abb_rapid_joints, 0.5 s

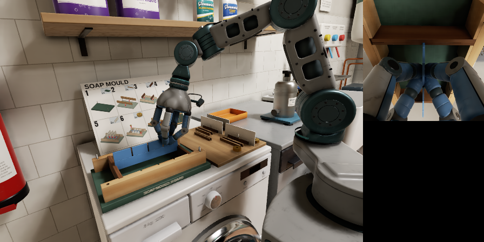R joints 48 -78 13 102 -25 50 -78, 481 176 95, 4 34 -94, -63 74 24, 2, tips 0 -11 156, 11 0 156, 0 11 157, -11 0 156. Torso joints 520. Base. Camera 7 466 327, 76 -57 -30, -61 -79 -7
MoveAbsJ [47.6,-78.0,13.5,102.0,-24.6,49.6,-77.6], vmax, fine, tool0;
g_MoveTo 2.3;
Set_thumb [0.0,-10.7,155.8];
Set_index [10.8,0.0,155.8];
Set_middle [0.0,10.6,156.8];
Set_ring [-10.8,0.0,156.5];
Set_torso [520.2];
Set_base [0.0,0.0,0.0];

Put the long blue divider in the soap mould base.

MoveAbsJ [48.2,-78.9,15.3,104.5,-22.5,45.5,-80.0], vmax, fine, tool0;
g_MoveTo 0.0;
Set_thumb [0.0,11.3,141.8];
Set_index [-23.2,1.0,128.8];
Set_middle [-2.0,-26.9,126.8];
Set_ring [26.1,0.0,125.6];
